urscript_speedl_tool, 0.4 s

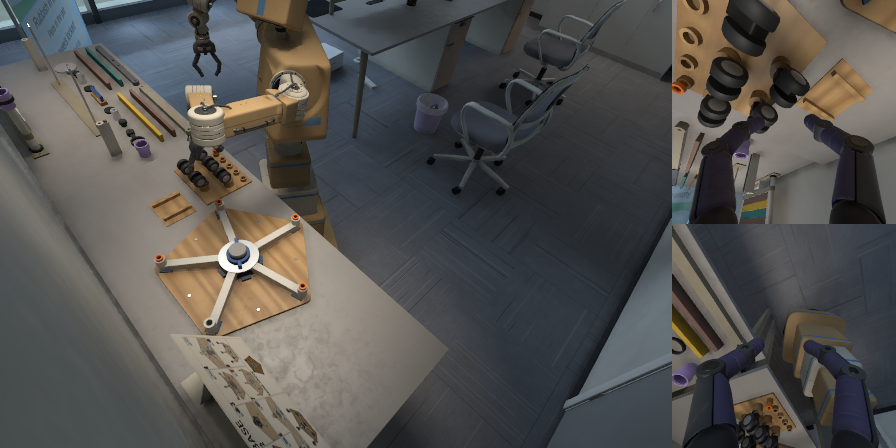R -500 878 1584, 0 100 0, 95 0 32, 46, tips 0 -31 146, 0 31 147. L -441 930 1034, -33 94 7, -13 3 -99, 46, tips 0 32 146, 0 -31 146. Base. Camera 1067, 7 76 64, 100 -9 0

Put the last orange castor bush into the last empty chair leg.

speedl(in_tool([0.002, 0.000, 0.001, 0.00, 0.00, 0.00]), a=5) # right
rq_move(163) # right
set_thumb([0.000, 0.000, 0.000]) # right
set_index([0.000, 0.000, 0.000]) # right
speedl(in_tool([-0.006, -0.283, 0.035, 0.04, -0.08, 0.21]), a=5) # left
rq_move(162) # left
set_thumb([0.000, 0.000, 0.000]) # left
set_index([0.000, 0.000, 0.000]) # left
set_base([0.000, 0.000, 0.000])
